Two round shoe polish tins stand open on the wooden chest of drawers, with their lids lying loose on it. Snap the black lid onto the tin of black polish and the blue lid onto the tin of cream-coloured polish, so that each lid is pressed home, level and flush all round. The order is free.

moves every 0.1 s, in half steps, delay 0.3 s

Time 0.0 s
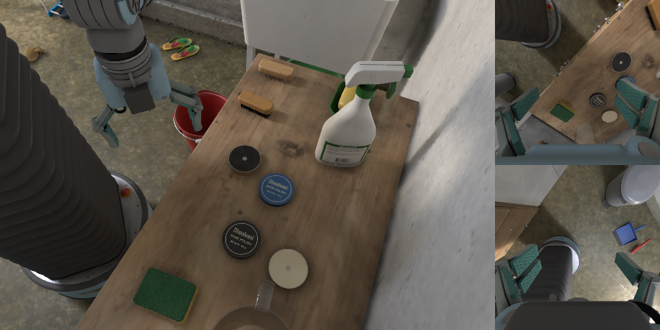C559 R325638243500600500406500466120e305600297 L461608330500600500594500534120e456570386

hold
L515506486495510493500
L540518466490526484500
L561528447488540474500
L573532439490548465500
L581532440497556458500
L581532446505560451500
L576530452517564449500
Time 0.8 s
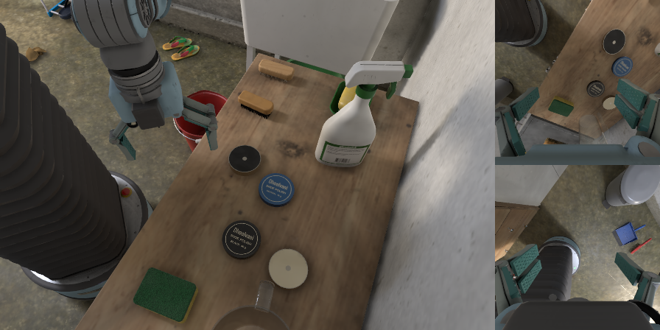C559 R325638243500600500406500466120e305600297 L468611324508600494598493519120e454576383

L569528459530566447500
L560522464543566447500
L547516470552564449500
L531510474560562454500
L520504477565558461500
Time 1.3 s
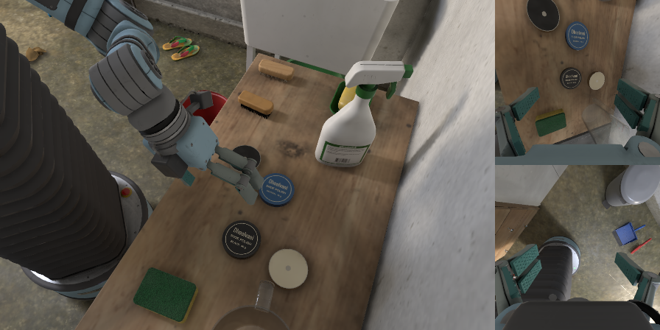C559 R325638243500600500406500466120e305600297 L490620310543590491580458458120e446589369

L508496478566552467500
L501492480562544471500
L496492486544530480500
L498496493522514490500
hold
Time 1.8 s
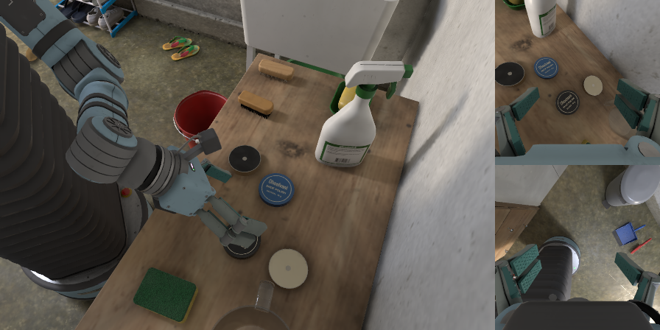C559 R325638243500600500406500466120e305600297 L496621304569572506533476408120e433597353

L500500500501500498500
hold
hold
hold
R500504500 L500504500
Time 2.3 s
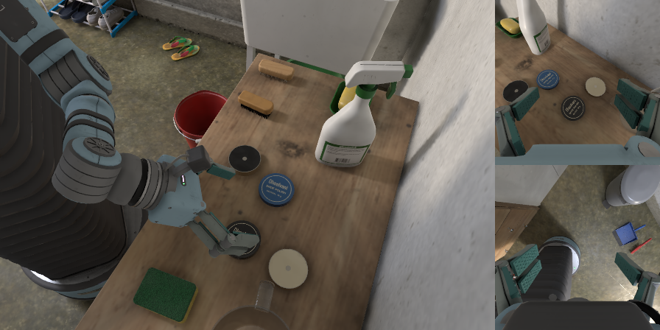C559 R325638243500600500406500466120e305600297 L496621302574567509522489403120e428599349

R500518500e500518500 L500518500e502518501
R499534502e500536500 L499536502e502536501
R499550502e499550502 L499550502e500550503
R500552500e499548502 L500552500e499548502
R500550500e500546500 L500550500e499546502
R500546500e500546500 L500546500e500546500
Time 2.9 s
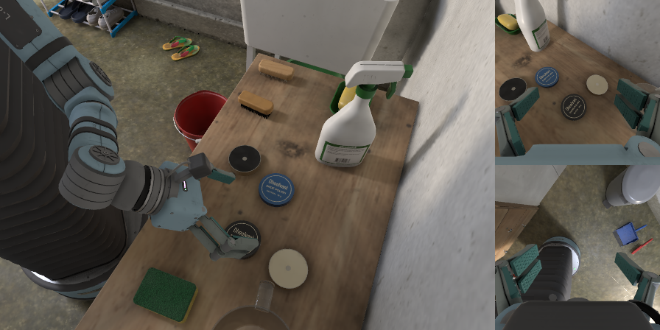C559 R325644243500600500406500466120e305603297 L496626303574566509522489403120e428602349

R500540500e500544500 L500540500e502544501
R500538500e501542498 L500536500e503542500
R500526500e501538496 L500526500e504538498
R500512500
hold
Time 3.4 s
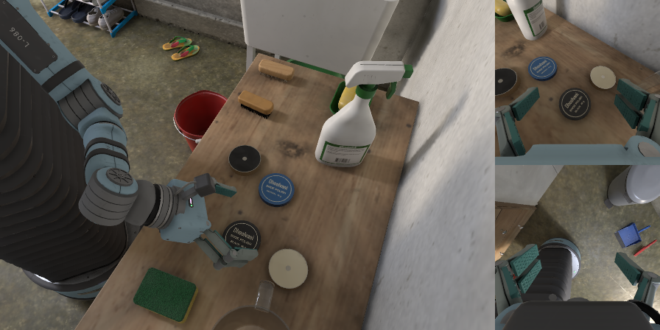C559 R325656243500600500406500466120e305615297 L496638303574566509522489403120e428614349

hold
hold
hold
L500520500500500500480
L500540500
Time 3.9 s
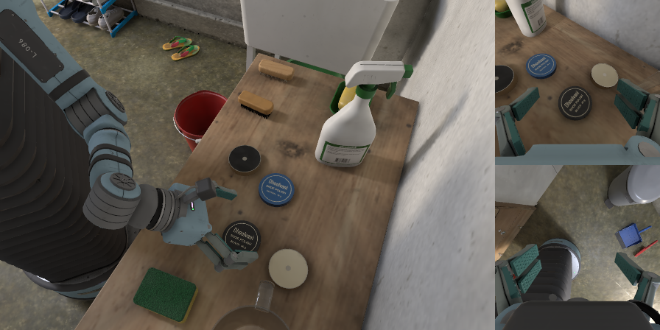C559 R325658243500600500406500466120e305620296 L496640302574566509522489403120e428619349

L499550502
L499548502
L499538502
L499526502
hold
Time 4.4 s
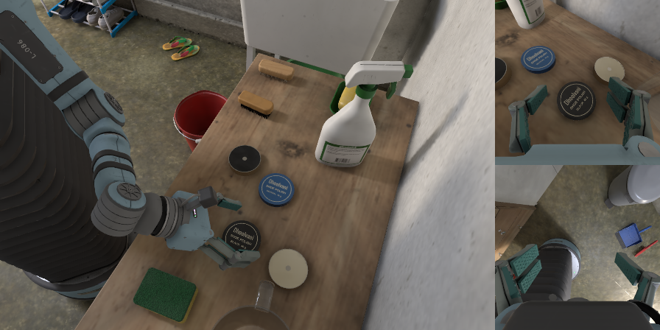C559 R325659243500600500406500466120e305620297 L496648303574566510523489403100e427620350

L500504500
hold
L500500500499500502466
hold
hold
hold
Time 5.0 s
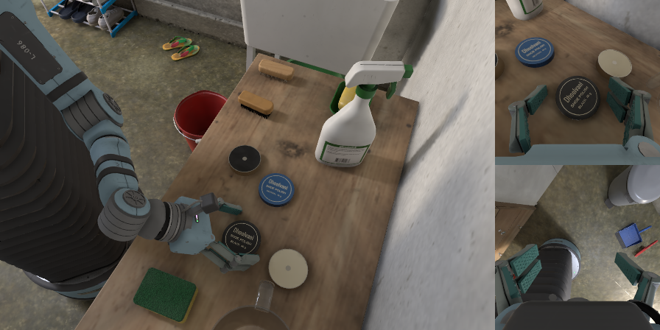C559 R325659243500600500406500466120e305620297 L496653303574566510522489403100e426621350

hold
hold
hold
hold
L500478500
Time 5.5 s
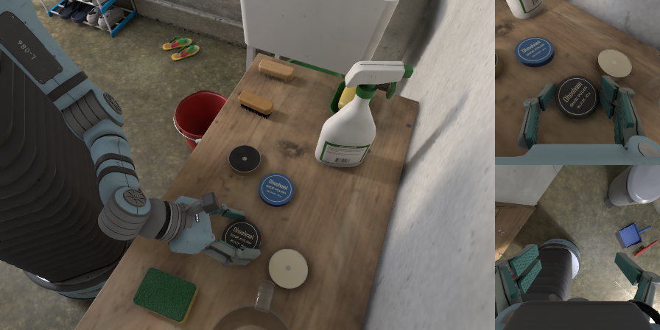C559 R325659243500600500406500466120e305620297 L496653303574567509522489403076e426621350

L499458507
L503452534500496500500
L505460565501492498500
L508476589501488498500
L508490594501488498500
L504500578502490501500
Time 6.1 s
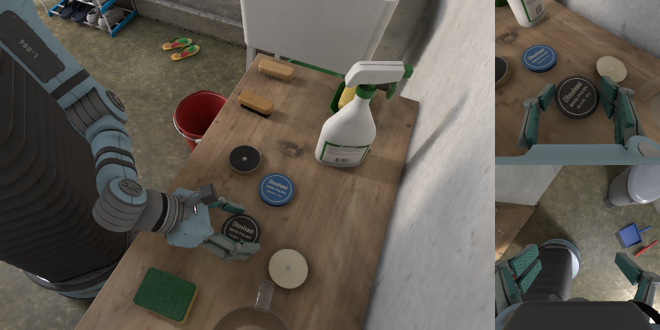C559 R325659243500600500406500466120e305620297 L496646305574567509523488403076e428621353

L503500555502494501500
L502500528
hold
hold
hold
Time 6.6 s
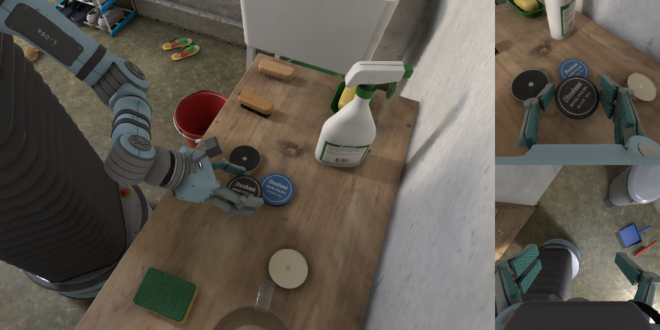C559 R325658243500600500406500466120e305620296 L497643324573567514529488405076e435620371

L497500519501500496500
L494502540502500491500
L493502563505500485500
L494502574507498482500
L492504577507498482500
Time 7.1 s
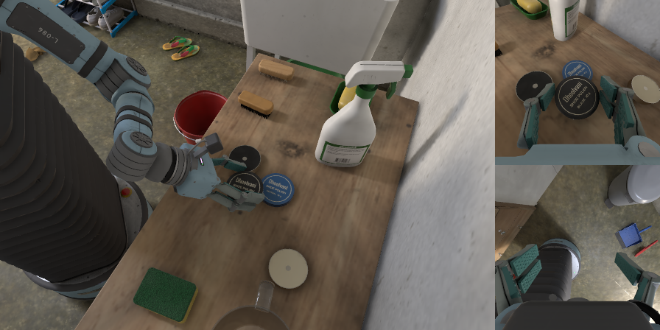C559 R325659243500600500406500466120e305620297 L497643326574566515530488405076e436620373

L492504567506498484500
L495510549
L498516527504498495500
L501516511
L502514504
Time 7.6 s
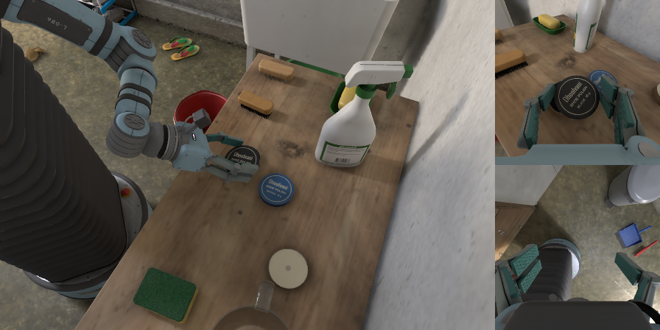C559 R325659243500600500406500466120e305620296 L495644342581556517528488405076e436617392

L507510504
L513506506499500502500
L515506505497500510500
L509508502493500520500
L504510501492500525500
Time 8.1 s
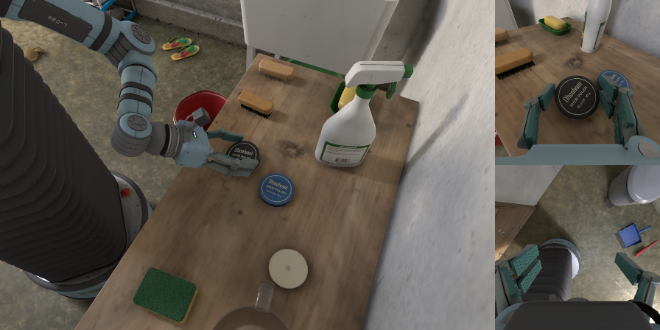C559 R325659243500600500406500466120e305620297 L496648347583552519529489405076e435617395

L502510501492500522500
L502508501
L500502500498500506500
hold
hold
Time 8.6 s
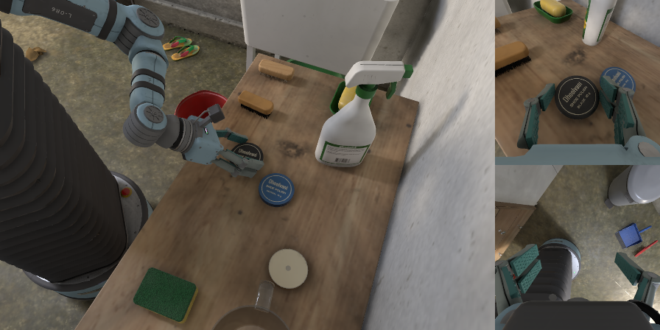C559 R325659243500600500406500466120e305620297 L498650348575565516530488405076e442609398

L500502500500500500514
hold
hold
hold
L500496500
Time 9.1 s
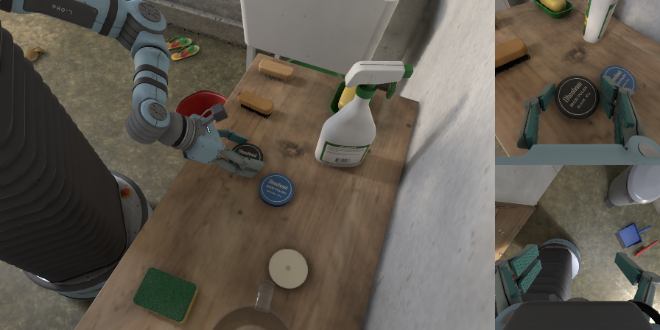C559 R325659243500600500406500466120e305620297 L498650348573567515531488406078e443608398

L500484500
L500474500
L500470500
L499472502500500500460
L500482503500500500460
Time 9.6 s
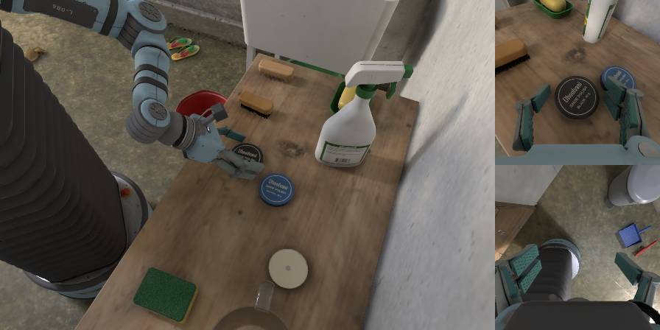C559 R325659243500600500406500466120e305620297 L498649348573567515530488405090e444607398

L499494504500500500460
L499500504500500500460
L499500504500500500460
L500502503500500500468
L499504502
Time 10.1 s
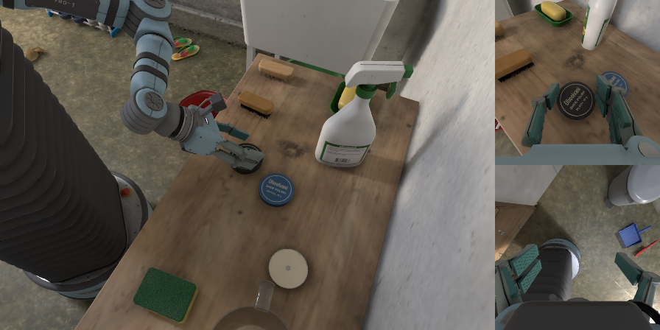C559 R325659243500600500406500466120e305620297 L498644348573566515530488405052e448601399

L500508500
L500512500
L500516500
L498518499
L497522500
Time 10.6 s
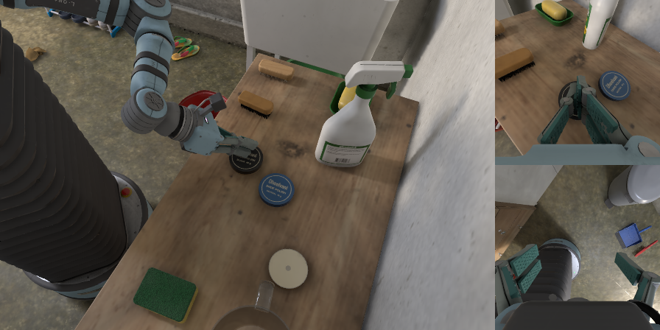C559 R325659243500600500406500466120e305620297 L498645349573566515530488405000e447601400

L500526500
L500526500502500504500
hold
hold
L500514500
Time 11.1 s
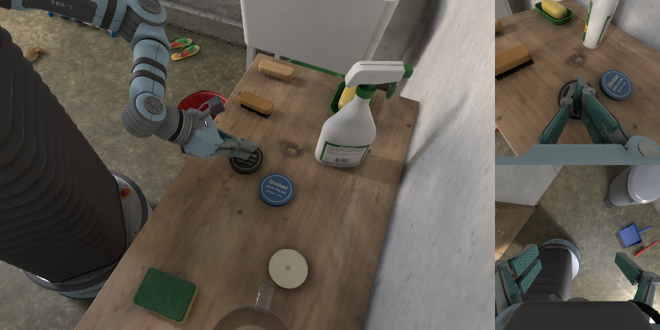C559 R324658243500600500406500466120e305620297 L498647349575565515530487405000e445605399

L500502500
L505480497
L511460491500504503540
L522460474499516502540
L535472459500530500540
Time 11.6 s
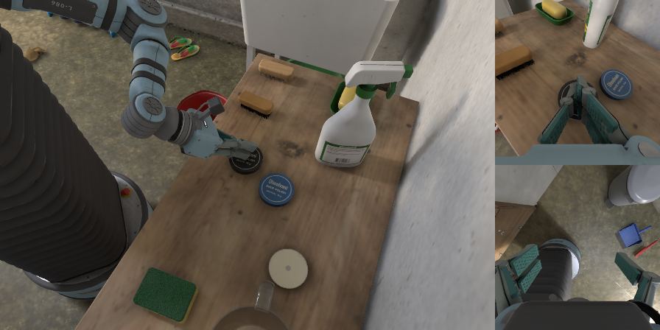C559 R324659243500600500406500466120e305620297 L497647349574565515530488405000e446605399

L540488453500536500540
L540498453500538500540
L540502453500538500540
L539502455498536499532
L535500456498532499500
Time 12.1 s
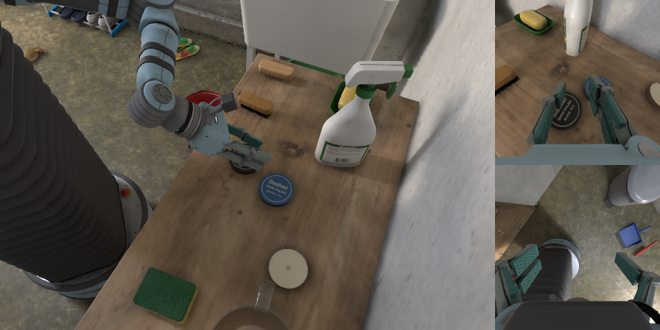C559 R325659243500600500406500466120e305620297 L504640342575566503514489402051e451595399

L529500464498522499500
L517500477498512499500
hold
hold
hold
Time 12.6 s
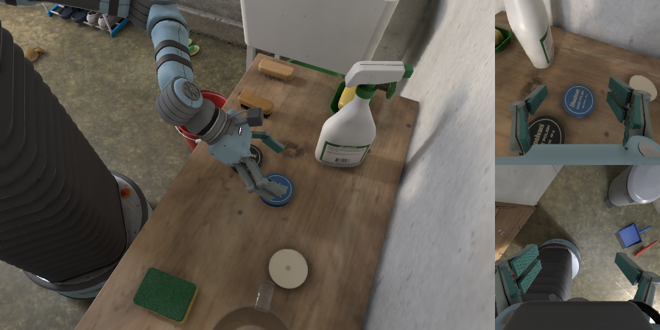C559 R325659243500600500406500466120e305620297 L513640332573567484488489401100e452594397

L500514500
L500528500
L500540500500502500500
L498542499
L498540499
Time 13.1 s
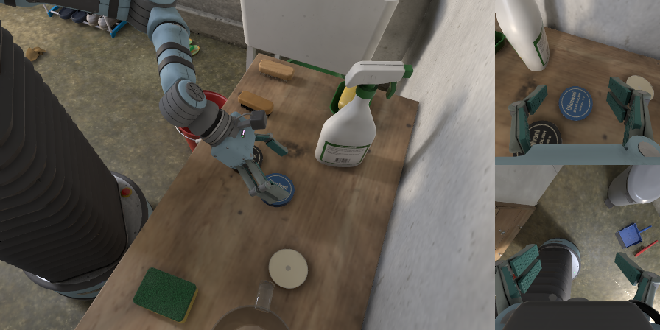C559 R325659243500600500406500466120e305620297 L514640330573566481485489402100e452596397

L500532500
L499522502
L499514502
hold
hold
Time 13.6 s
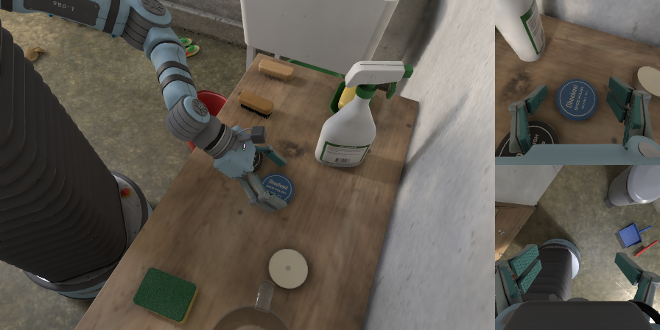C559 R325659243500600500406500466120e305620297 L514650330572566481484489402100e447604395

hold
L500500500499500502466
hold
hold
hold
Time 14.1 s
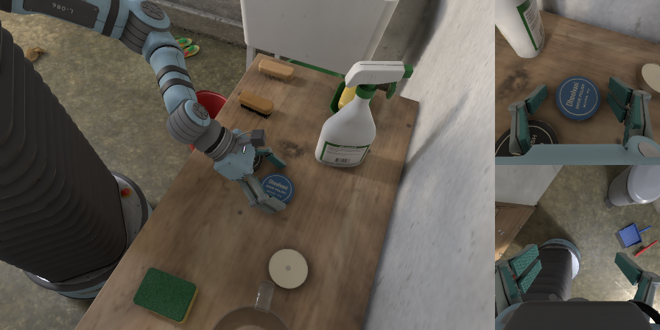C559 R325659243500600500406500466120e305620297 L514653330572566481484489402100e447605394

hold
hold
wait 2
L500480500500502500500
L500460497500506500500
L498452487500516500500
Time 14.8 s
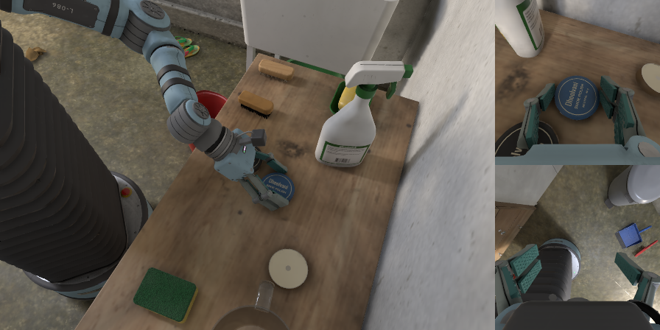C559 R325659243500600500406500466120e305620297 L514653330572567480484488402076e447605395

L498458475500526500500
L499474465500534500500
L498488459500536500500
L498496456500534500500
L497498455500534500500
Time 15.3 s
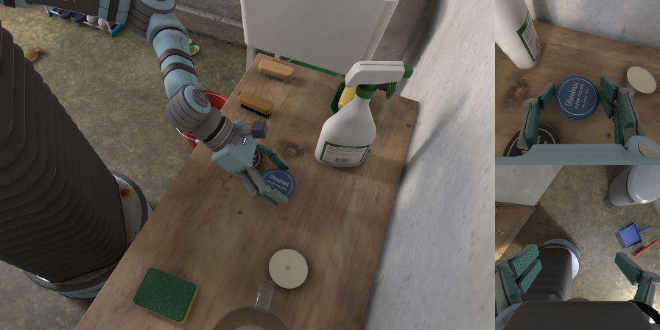C559 R325659243500600500406500466120e305620297 L514646328571566475477488403076e451596398

L495500456498530499500
L497500461498522499500
L498498475498512499500
hold
hold
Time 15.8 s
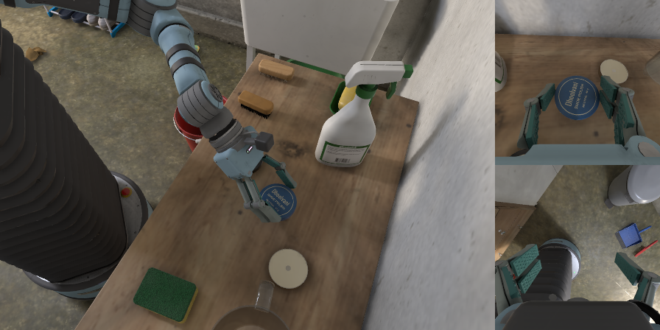C559 R325659243500600500406500466120e305620297 L514644317559567455448489416076e452596396

hold
hold
L501500480498500499500
L505500457497500495500
L508502430492500488500
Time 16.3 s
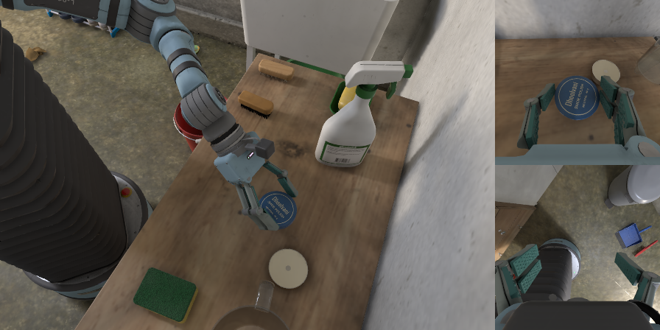C559 R325659243500600500406500466120e305620297 L513644313557566451443489419076e451598394

L509502416487500484500
L508502414486500483500
L505504420489500485500
L501510443494500489500
L499514467
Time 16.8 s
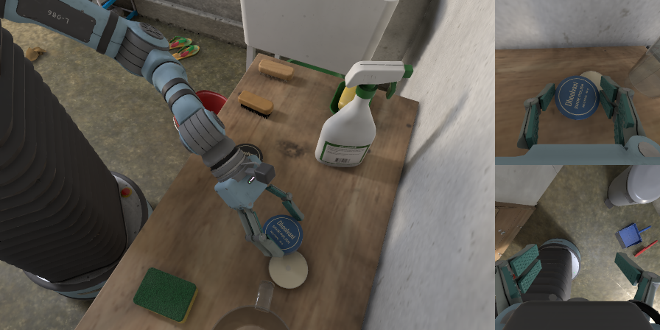C559 R325659243500600500406500466120e305620297 L515644299561559447442488419076e447608381

L499516486
L501514496
L507508495
L513504490
L511506491506500508500
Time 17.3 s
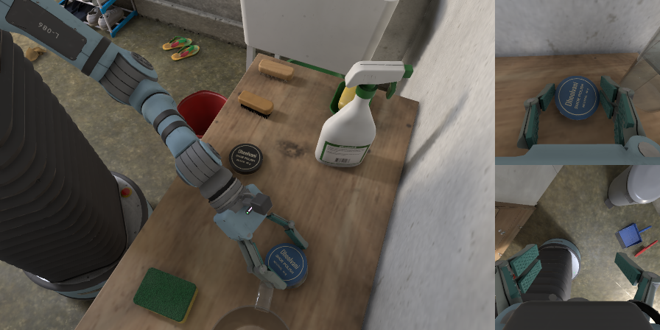C559 R325659243500600500406500466120e305620297 L516647289565553445441489420076e442614368

L505510494513500516500
L503510497514500520500
L501510498513500519500
L500506500506500511500
hold
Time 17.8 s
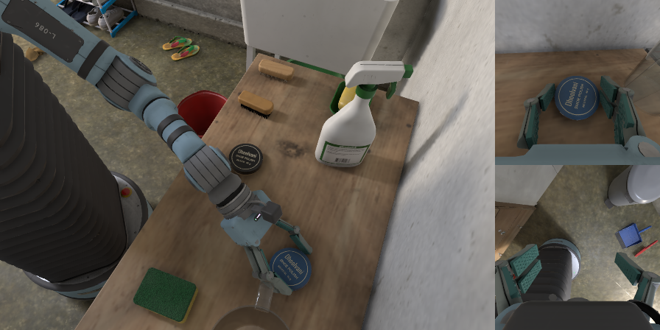C559 R325659243500600500406500466120e305620297 L518649287561560448442489419076e442612362

hold
L500502500500500500510
hold
hold
hold
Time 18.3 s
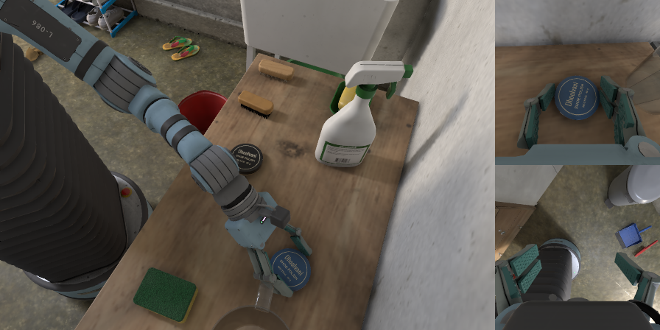C559 R325659243500600500406500466120e305620297 L518650287557566451443488419076e444609358

L500496500
L500484500
L500472500
L499466502
L499470502500500500460
L502482501500500500460
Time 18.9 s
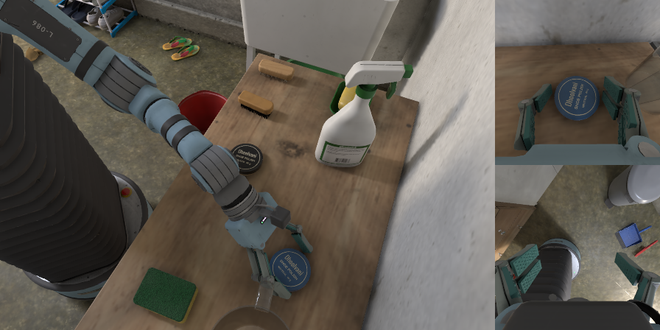C559 R325659243500600500406500466120e305620297 L519650287556566451443488419086e444608358

L502494501500500500460
L502500504500500500460
L502500504500500500460
L500502503500500500460
L500504500
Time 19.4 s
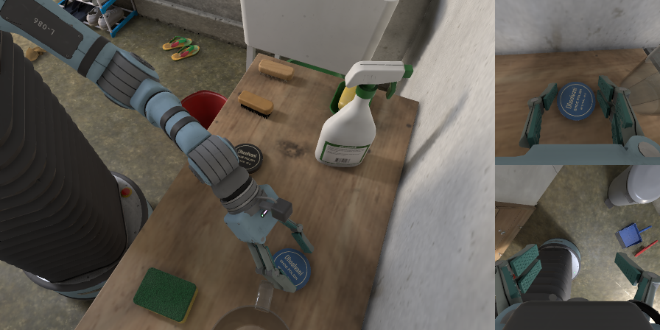C559 R325659243500600500406500466120e305620297 L519644287557566451443488419060e445607359

L500508500
L500512500
L499516502
L499520502
L499522502
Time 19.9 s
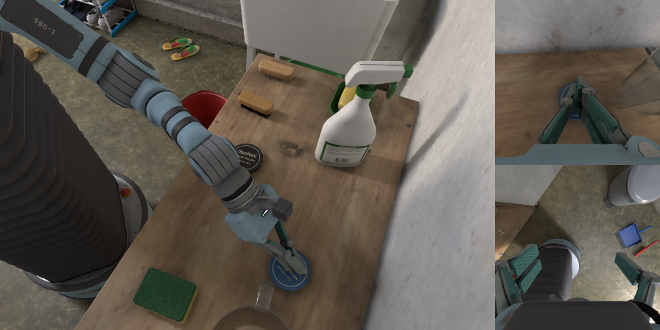C559 R325659243500600500406500466120e305620297 L519645287557566451443489419000e445608360

L500528500
L500530500
hold
hold
L500514500
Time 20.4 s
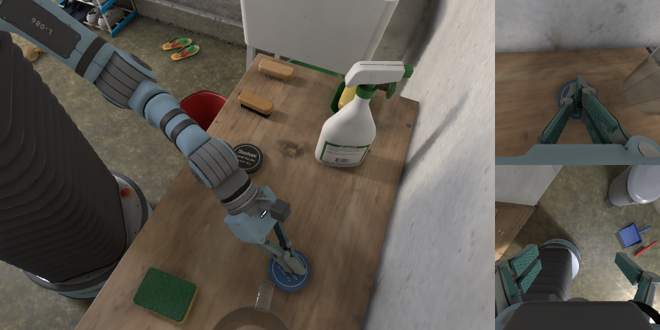C559 R324658243500600500406500466120e305620297 L519647288558565450443488419000e444608359

L500500500
L499478502
L496452505502500501540
L474432518500500500540
L452424535500500500540
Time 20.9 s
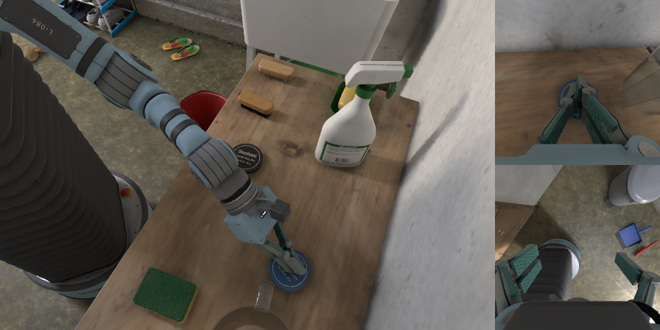C559 R324659243500600500406500466120e305620297 L519647288557565450443489419000e445608359

L435432547500500500540
L427442554502500501540
L426454552500502503540
L429456549500502503534
L440466538
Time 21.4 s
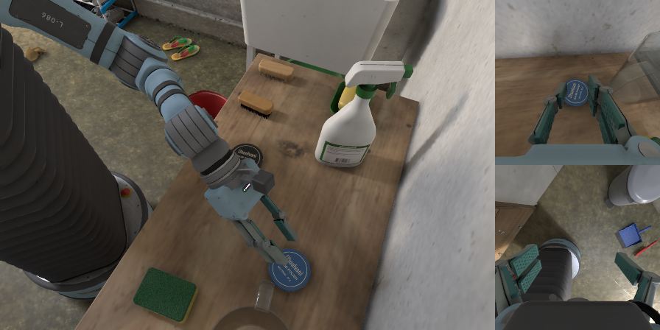C559 R325659243500600500406500466120e305620296 L512633292557566451443489418036e448606373

L455474527
L477488514
hold
hold
hold
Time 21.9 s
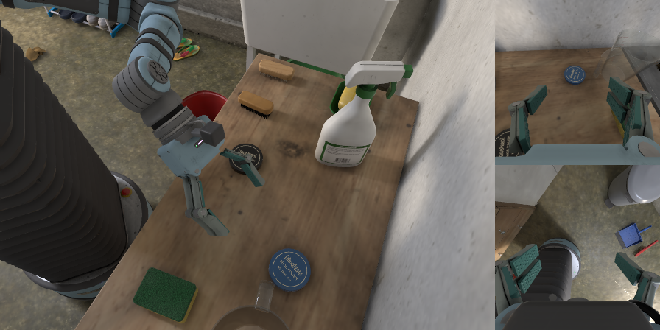C559 R325658243500600500406500466120e305620296 L494621305557565451443488419100e455592392

hold
hold
hold
hold
hold
